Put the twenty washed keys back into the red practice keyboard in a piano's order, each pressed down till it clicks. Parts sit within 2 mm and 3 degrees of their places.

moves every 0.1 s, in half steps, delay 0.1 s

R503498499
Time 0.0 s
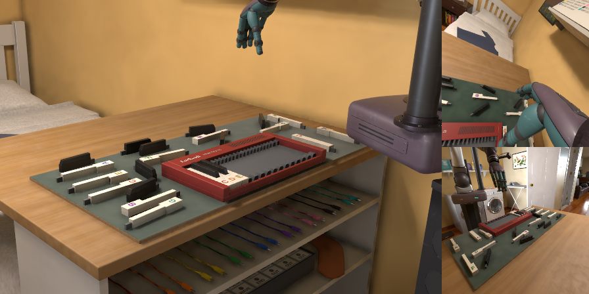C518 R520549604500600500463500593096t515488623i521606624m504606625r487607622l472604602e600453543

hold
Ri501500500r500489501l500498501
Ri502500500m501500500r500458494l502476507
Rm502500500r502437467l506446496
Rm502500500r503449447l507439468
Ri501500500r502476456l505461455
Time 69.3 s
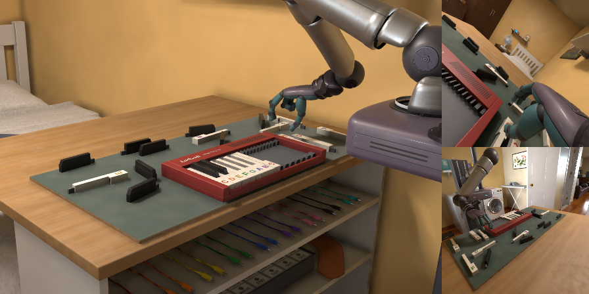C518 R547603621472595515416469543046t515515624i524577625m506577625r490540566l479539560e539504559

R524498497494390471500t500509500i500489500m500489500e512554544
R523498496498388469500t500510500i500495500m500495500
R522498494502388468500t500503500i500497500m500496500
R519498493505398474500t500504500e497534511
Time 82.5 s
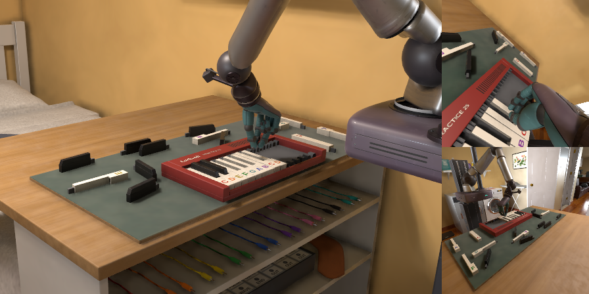C518 R523602568500600500565500576007t515537624i524558626m506559625r490540563l478540556e539480500

R366492452500434500500t500496500r500500502
R351496445500426500500l500500502
R344498442500422500500
R341498441501420502500
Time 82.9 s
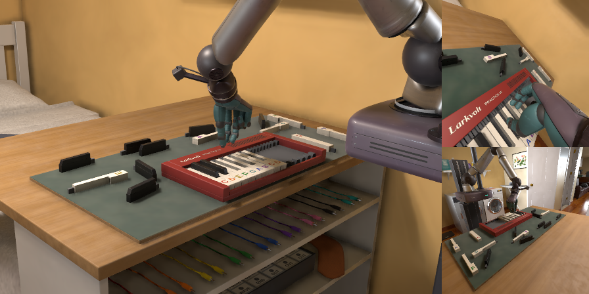C518 R502599560500600500536500593025t515527624i524567626m506567625r490540566l478540558e539480496

R340498442501420502500l501499501
R339498440499420503500
R340498442499420503500
R341498441499422503500
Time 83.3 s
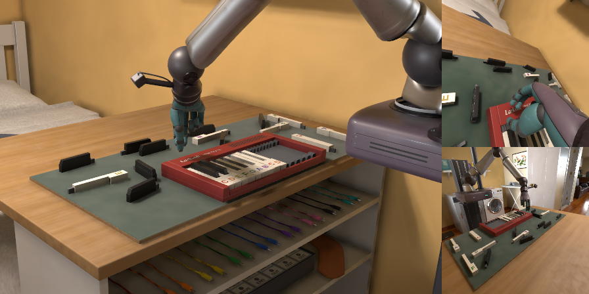C518 R475599551501600500490500599025t515527624i524567626m506567625r490540566l479539560e536484495

R345500443501422502500
R357502448501428502500
R377506457501438502500
R410516470499454503500
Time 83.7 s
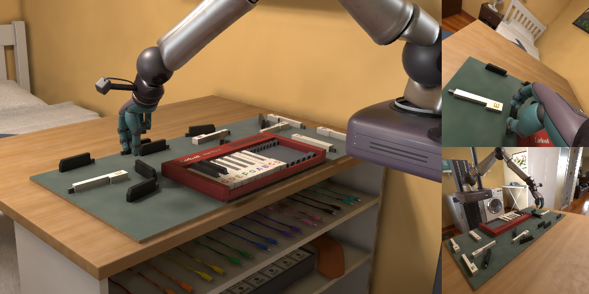C518 R449599541501600501447500585025t515527624i524567626m506567625r490540566l479539560e531490500

R442528481499470503500
R472534491
R489532497498494501500
R499524498
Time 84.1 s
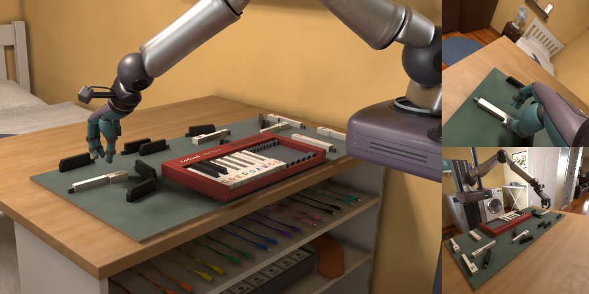C518 R436603536500600501430500572025t515527624i524567626m506567625r490540566l479539560e526497505

R503514501
R503508501
hold
hold
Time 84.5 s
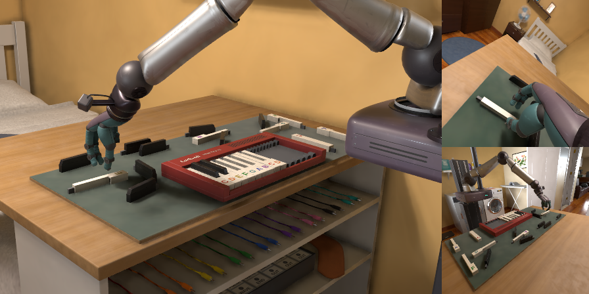C518 R435607536500600500430500571025t515527624i524567626m506567625r490540566l479539560e525499505

hold
R497506495
R491516489
R489530486
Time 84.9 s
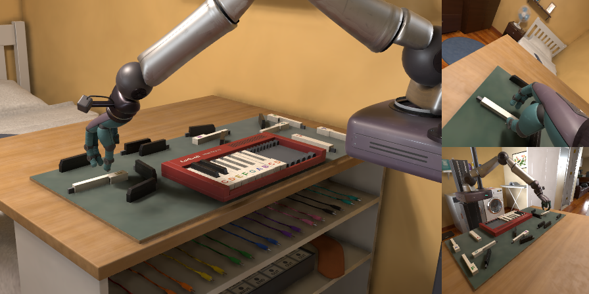C518 R435607536500600500430500571025t515527624i524567626m506567625r490540566l479539560e525500505

R490536487
R495534491
R500528496t500504500i500494500m500495500
R501518497e492518502
